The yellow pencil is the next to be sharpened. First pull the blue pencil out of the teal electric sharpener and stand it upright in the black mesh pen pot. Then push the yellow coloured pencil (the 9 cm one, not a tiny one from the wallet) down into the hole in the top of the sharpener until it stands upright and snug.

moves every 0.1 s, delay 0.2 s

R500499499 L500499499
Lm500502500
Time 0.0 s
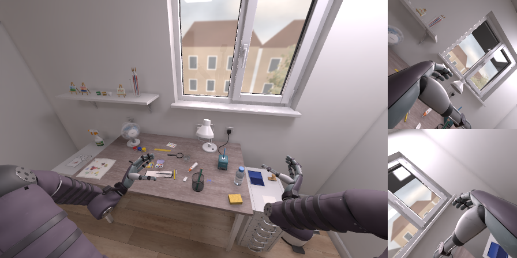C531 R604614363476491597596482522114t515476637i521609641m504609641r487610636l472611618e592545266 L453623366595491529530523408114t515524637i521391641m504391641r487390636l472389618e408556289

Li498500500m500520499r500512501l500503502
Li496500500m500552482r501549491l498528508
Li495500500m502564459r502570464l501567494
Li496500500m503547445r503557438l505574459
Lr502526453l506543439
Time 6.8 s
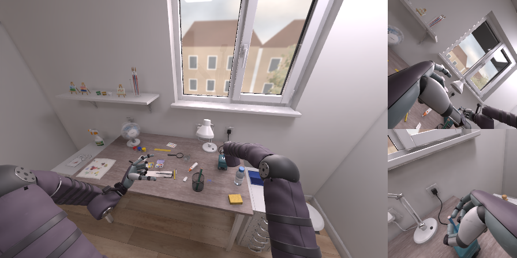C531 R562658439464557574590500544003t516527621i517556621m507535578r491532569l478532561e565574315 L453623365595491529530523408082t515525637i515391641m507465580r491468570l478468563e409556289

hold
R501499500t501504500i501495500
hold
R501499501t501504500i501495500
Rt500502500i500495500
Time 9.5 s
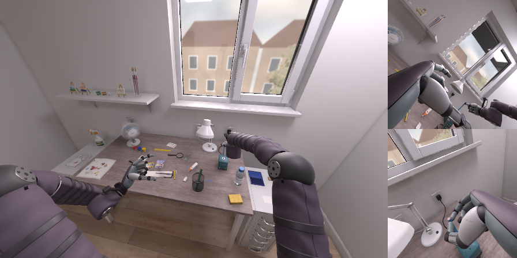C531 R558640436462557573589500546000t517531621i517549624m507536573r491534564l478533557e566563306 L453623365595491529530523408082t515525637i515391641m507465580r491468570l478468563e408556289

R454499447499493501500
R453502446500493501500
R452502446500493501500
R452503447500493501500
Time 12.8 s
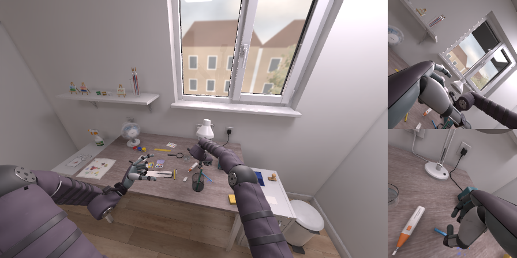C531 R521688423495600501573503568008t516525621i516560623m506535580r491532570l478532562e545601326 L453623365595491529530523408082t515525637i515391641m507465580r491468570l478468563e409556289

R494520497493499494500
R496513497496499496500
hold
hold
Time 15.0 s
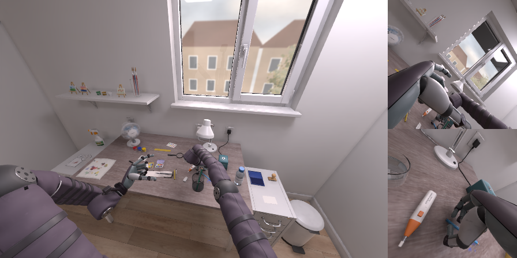C531 R518700422504600492572503569008t516525621i516560623m506535580r491532570l478532562e536620327 L453623365595491529530523408082t515525637i515391641m507465580r491468570l478468563e409556289

R501506498
R501506498
R501506499
hold
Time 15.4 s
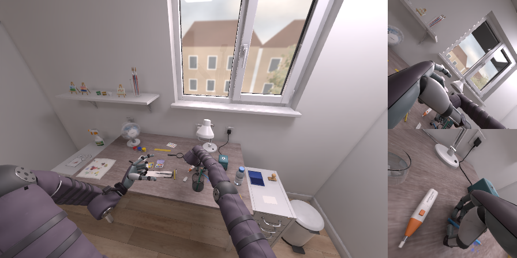C531 R518702422504600492572503569008t516525621i516560623m506535580r491532570l478532562e536621327 L453623365595491529530523408082t515525637i515391641m507465580r491468570l478468563e409556289

R501499498
R500498498
Ri499501502
hold
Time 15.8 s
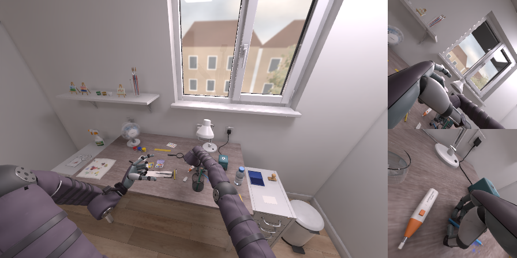C531 R518703422504600492572502569007t516525621i516559622m506535580r491532570l478532562e536622327 L453623366595491529530523408082t515525637i515391641m507465580r491468570l478468563e409556289

hold
hold
Rt501504500i500495500
Rt501505500i501495500
Ri501495500
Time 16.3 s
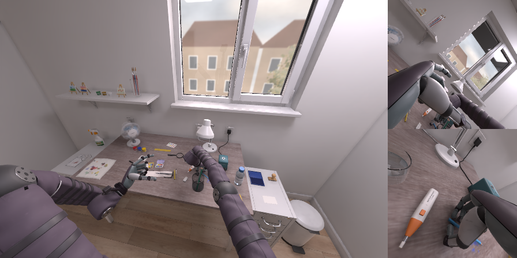C531 R518702422504600492572503569006t516525621i516559623m506535580r491532570l478532562e536622327 L453623365595491529530523408082t515525637i515391641m507465580r491468570l478468563e409556289

Ri500495500
Rt500501500i500495500
Rt500501500i500495500
Rt501503500i501495500
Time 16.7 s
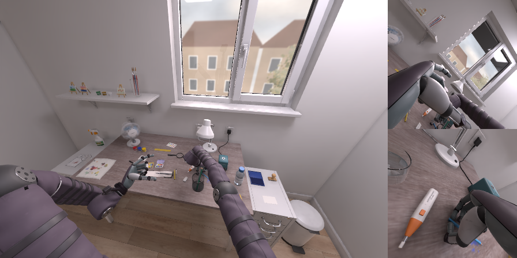C531 R518702422504600492572503569000t517530621i517553623m507535580r491532570l478532562e536622327 L453623365595491529530523408082t515525637i515391641m507465580r491468570l478468563e409556289

Rt501503500i501495500
Rt500504500i500498500
Rt500500499i500498498
Rt500502498i501496497m500500496r500500496l500500497
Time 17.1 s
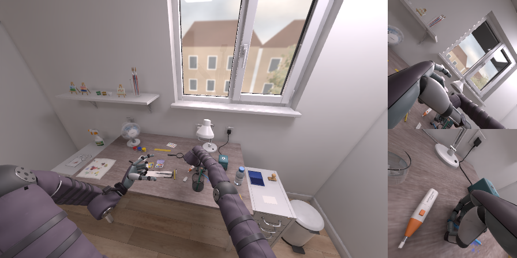C531 R518702422504600492572503569000t517532622i517549624m507535580r491532570l478532562e536622327 L453623365595491529530523408082t515525637i515391641m507465580r491468570l478468563e409556289

hold
Rt500504499m500500496r500500496l500501497
Rm500500496r500501496l500501497
Rm500500496l500501497
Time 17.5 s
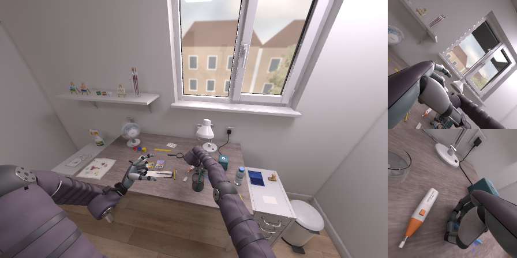C531 R518703422504600492572503569000t517531621i518549622m507535575r491532565l478533559e536622327 L453623365595491529530523408082t515525637i515391641m507465580r491468570l478468563e409556289

Rm500500496r500501497l500501497
Rm500500496r500501497l500501497
R501498499
R501493499m500501498r500501498l500501498
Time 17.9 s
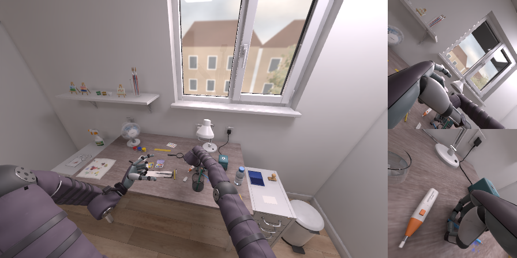C531 R518703422504600492572503569000t517531621i518549623m507535570r491534562l478534555e536622327 L453623365595491529530523408082t515525637i515391641m507465580r491468570l478468563e409556289

R501487499
R502478499503500502500
R504471499506501504500
R506464499510501508500
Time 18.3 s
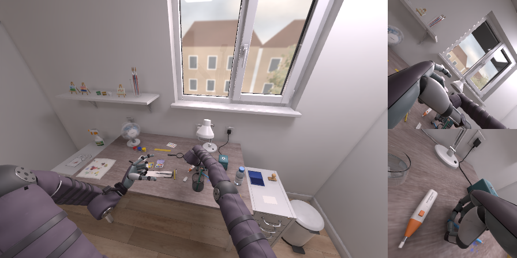C531 R518700422504600493572502569000t517531621i518549623m507536568r491535560l478535553e537619327 L453623365595491529530523408082t515525637i515391641m507465580r491468570l478468563e409556289

R508459500513502511500
R509455500516502513500
R510453499518502514500
R510452496519502515500
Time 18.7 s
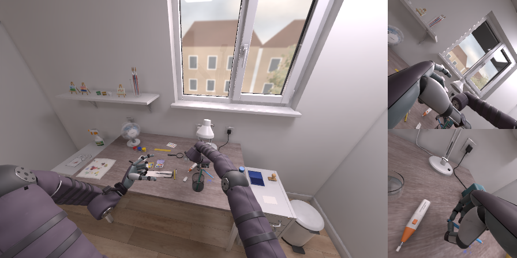C531 R520688423494600505573501568000t517531621i518549623m507536568r491535560l478535553e545600326 L453623365595491529530523408082t515525637i515391641m507465580r491468570l478468563e409556289

R509452493519502516500
R509453489519502516500e522444473
R509453486519502516500e516446470
R508455481519502516500
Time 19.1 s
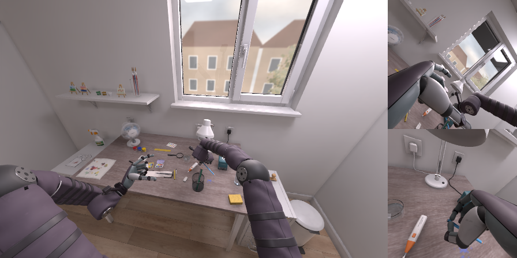C531 R522672423477593529575498566000t517531621i518549623m507536568r491535560l478535553e554581319 L453623365595491529530523408082t515525637i515391641m507465580r491468570l478468563e409556289

R507456478519502516500
R507458474518502516500
R506458472518502516500
R507459470519502516500
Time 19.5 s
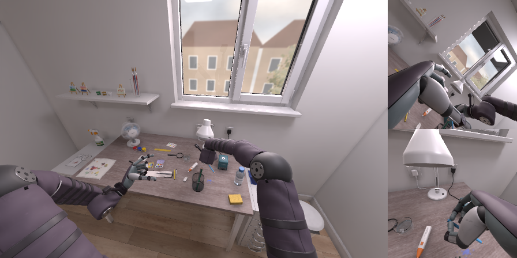C531 R523659419465582545577497564000t517531621i518549623m507536568r491535560l478535553e556565309 L453623365595491529530523408082t515525637i515391641m507465580r491468570l478468563e409556289

R506459470519503516500
R506460470519503516500
R505459471520503516500
R503461472520502516500
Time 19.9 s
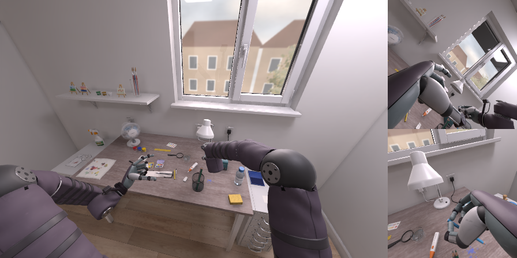C531 R524646411454564561579498562000t517532621i518549623m507536568r491535560l478535553e556554297 L453623365595491529530523408082t515525637i515391641m507465580r491468570l478468563e409556289

R501463472521502516500
R497473472520502516500
R492484471520502516500
R487498471519502516500
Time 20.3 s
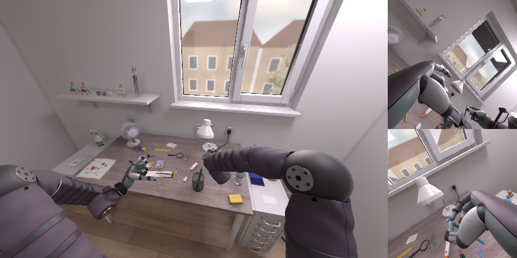C531 R524633402446539575581498559000t517532621i518549623m507536568r491535560l478535553e562549291 L453623366595491529530523408082t515525637i515391641m507465580r491468570l478468563e409556289

R484508472518502515500
R483514475516501513500
R483515478513501511500
R487514483510501508500
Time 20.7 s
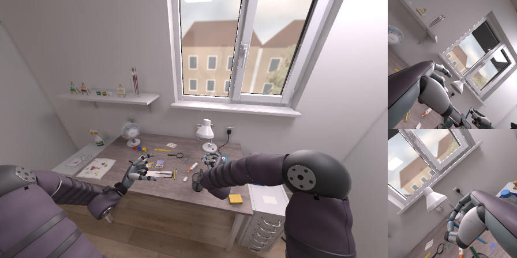C531 R520633395444519580582499557000t517532621i518549623m507536568r491535560l478535553e560552295 L453623366595491529530523408082t515525637i515391641m507465580r491468570l478468563e409556289

R490511487508501506500
R495507491
hold
hold
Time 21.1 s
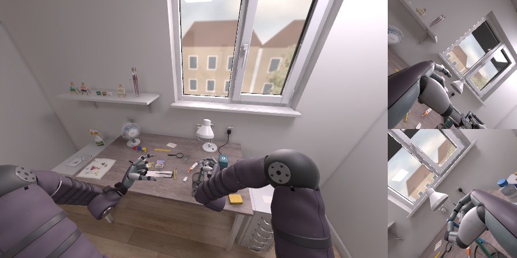C531 R516637391444507582582500557000t517532621i518549623m507536568r491535560l478535553e557557301 L453623366595491529530523408082t515525637i515391641m507465580r491468570l478468563e409556289

R500500498501500501500
hold
hold
hold
